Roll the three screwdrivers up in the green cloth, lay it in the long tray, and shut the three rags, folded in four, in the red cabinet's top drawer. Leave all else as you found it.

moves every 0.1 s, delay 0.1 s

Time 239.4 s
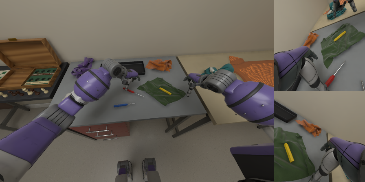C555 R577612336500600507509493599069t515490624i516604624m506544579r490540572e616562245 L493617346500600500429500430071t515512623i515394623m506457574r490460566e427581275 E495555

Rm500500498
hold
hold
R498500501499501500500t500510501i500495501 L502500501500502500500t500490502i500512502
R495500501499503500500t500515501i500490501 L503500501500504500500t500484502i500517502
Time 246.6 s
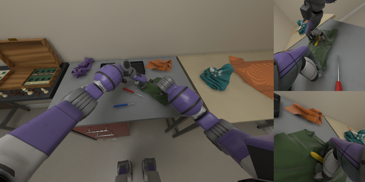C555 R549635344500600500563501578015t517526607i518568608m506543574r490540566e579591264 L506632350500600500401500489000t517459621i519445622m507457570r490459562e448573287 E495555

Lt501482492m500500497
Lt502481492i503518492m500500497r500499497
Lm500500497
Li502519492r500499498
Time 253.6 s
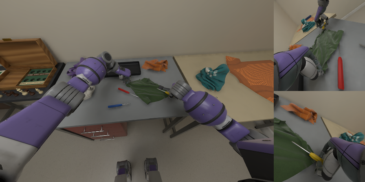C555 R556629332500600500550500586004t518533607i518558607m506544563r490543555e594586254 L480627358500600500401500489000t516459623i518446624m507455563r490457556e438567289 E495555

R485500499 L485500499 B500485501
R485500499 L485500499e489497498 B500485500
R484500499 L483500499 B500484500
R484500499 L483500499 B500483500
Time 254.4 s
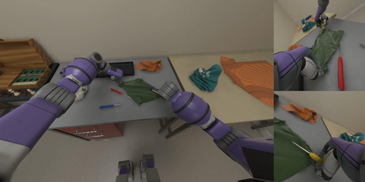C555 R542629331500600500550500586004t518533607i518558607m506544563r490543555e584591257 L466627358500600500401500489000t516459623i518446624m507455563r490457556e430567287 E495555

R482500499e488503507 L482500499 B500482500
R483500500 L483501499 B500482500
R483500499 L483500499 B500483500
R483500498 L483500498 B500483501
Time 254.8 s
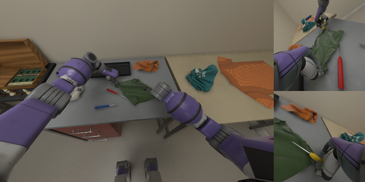C555 R535629331500600500550500586004t518533607i518558607m506544563r490543555e579593260 L459627357501600500401501489000t516459623i518446624m507455563r490457556e427566287 E495555

R483500499 L483500499 B500484501
R484500499 L484500499 B500484500
R485500499 L486500499 B500485500
R485500498 L486500499 B500485500
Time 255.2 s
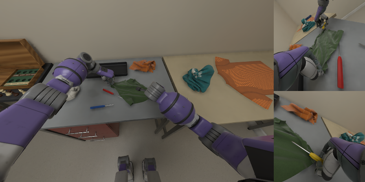C555 R528629330500600500550500586004t518533607i518558607m506544563r490543555e573594261 L452627357500600500401500489000t516459623i518446624m507455563r490457556e424565286 E495555

R486500498 L486500499 B500486500
R486500499 L486500499 B500486500
R488500500 L487500499 B499487500
R488500499 L488500499 B499489500
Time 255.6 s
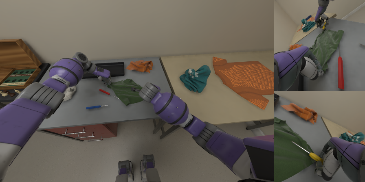C555 R522629330500600500550500586004t518533607i518558607m506544563r490543555e568596263 L446627356501600500401501489000t516459623i518446624m507455563r490457556e423564286 E495555

R490500499e493500505 L490500499 B500490500
R490500499e494499505 L491500499 B500491500
R492500500 L492500500 B500491500
R493499499 L493500500 B500492500
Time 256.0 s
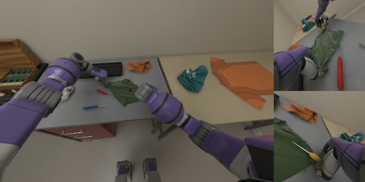C555 R517629330500600500550500586004t518533607i518558607m506544563r490543555e565596264 L442627356501600500401500489000t516459623i518446624m507455563r490457556e422563286 E495555

R494500499 L494500499 B500494500
R495500500 L495500500 B500496500
R496500500t501505498i501494498 L495500500 B500497500
R498500500 B500498500
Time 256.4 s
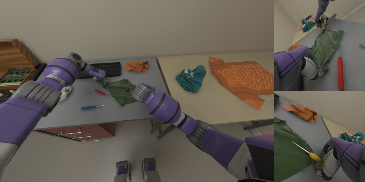C555 R515629329500600500550500586004t518533607i518558607m506544563r490543555e563596265 L439627356500600500401500489000t516459623i518446624m507455563r490457556e421562286 E495555

R499500500
hold
L499500500
hold
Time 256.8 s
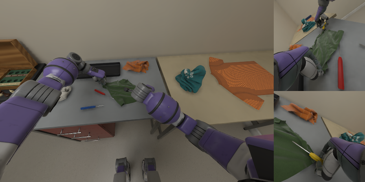C555 R514629329500600500550500586004t518533607i518558608m506544563r490543555e562596265 L438627356500600500401500489000t516459623i518446624m507455563r490457556e421562287 E495555

hold
hold
hold
hold
R505498500500504500500
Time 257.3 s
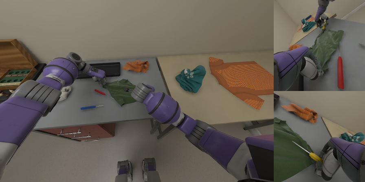C555 R514629329500600500550500586004t518533607i518558608m506544563r490543555e562596265 L438627356500600500401500489000t516459623i518446624m507455563r490457556e421562287 E495555

R511496499500509500500
R515495499500513500500
R518496499500515500500
R519496499500517500500
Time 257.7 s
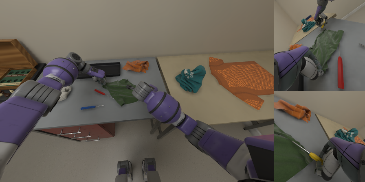C555 R519628329500600500562500579004t518533607i518558608m506544563r490543555e562596264 L438627356500600500401500489000t516459623i518446624m507455563r490457556e421562287 E495555

R520497499500517500500
R519499500500517500500
R519500501500517500500e490503496
R519501502499517500500e482507490
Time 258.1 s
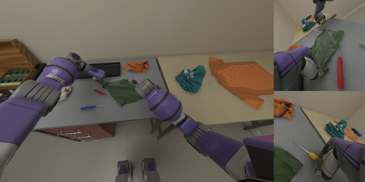C555 R527627329499600500580500561004t518533607i518558608m506544563r490543555e561597263 L438627356500600500401500489000t516459623i518446624m507455563r490457556e421562287 E495555

R520503502500517499500e477508488
R521506501500517499500e480507490
R520507501500517499500e484504494
R518508501500517499500e485502497
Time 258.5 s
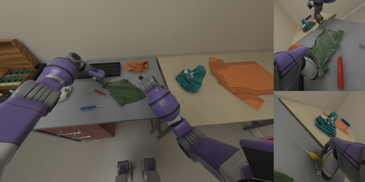C555 R536628329499600500592501539004t518533607i518558608m506544563r490543555e553600259 L438627356500600500401500489000t516459623i518446624m507455563r490457556e421562287 E495555

R514508501500516499500e484500498
R508509501500512500500
R503509500500508500500
R501508500
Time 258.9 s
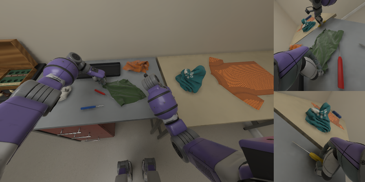C555 R541632330499600500598501519004t518533607i518558608m506544563r490543555e547600258 L438627356500600500401500489000t516459623i518446624m507455563r490457556e422562287 E495555

R500507500501501499500
R500507500
R500506500500500500500
hold
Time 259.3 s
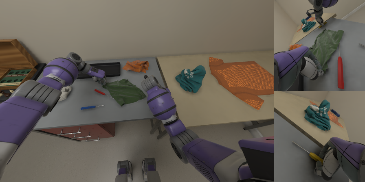C555 R541635330500600500599500517004t518533607i518558608m506544563r490543555e546601258 L438627356500600500401500489000t516459623i518446624m507455563r490457556e422562287 E495555

hold
Rt501504498i501496498
Rt500501499i500498499
Rt500499500i500501500
Rt500498500i500501500
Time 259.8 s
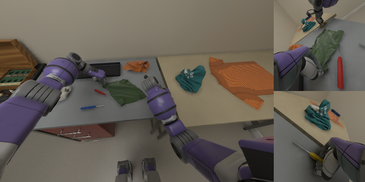C555 R541635330500600500599500517004t518533607i518559608m506544563r490543555e546601258 L438627356500600500401500489000t516459623i518446624m507455563r490457556e422562287 E495555

Rt500497501i500502500
Rt500497501i500502500
Rt499495500i499507500m500500502r500499502
Rt499494499i499508500m500499506r500499505
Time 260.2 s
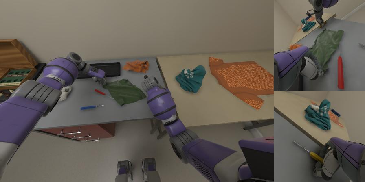C555 R541636330500600500599500517009t518529607i518561608m506544563r490543556e546601257 L438627356500600500401500489000t516459623i518446624m507455563r490457556e422562287 E495555

Rt499495499m500499507r500499505
Rt500499500m500499507r500499505
Rm500500505r500499505
Rt500501500r500499504
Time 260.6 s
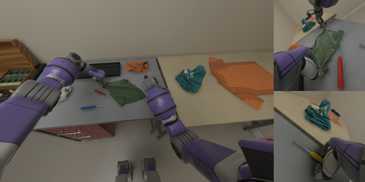C555 R541636330500600500599500517017t517524607i517568608m506543572r490542562e546601257 L438627356500600500401500489000t516459623i518446624m507455563r490457556e421562287 E495555

Rr500499503
Rm500500501
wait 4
R500501499
hold
hold
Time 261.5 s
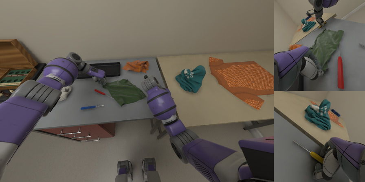C555 R541636330500600500599500517016t517525607i517568608m506543574r490540566e546601257 L438627356500600500401500489000t516459623i518446624m507455563r490457556e421562287 E495555

R500500500i500501500
hold
R500498500 L502496500500499499500
R500494500500499500500 L505489499500497498500
R500490500500498500500 L508481497501495497500
R500487500500497500500 L511475496501493496500
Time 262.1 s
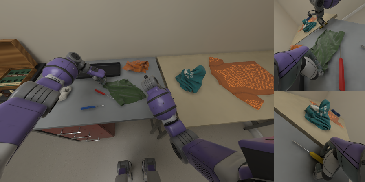C555 R541635330500600500598500517016t517525607i517569608m506543574r490540566e547601257 L439625356502600500401502487000t516459623i518446624m507455563r490457556e420563285 E495555

R500486500500497500500e497500500 L513472495501492495500
R500486500500497500500e491501498 L513471496501491495500
R499486500500497500500e489501497 L513472496501491495500
R500486500500497500500e489500498 L513473496501492494500
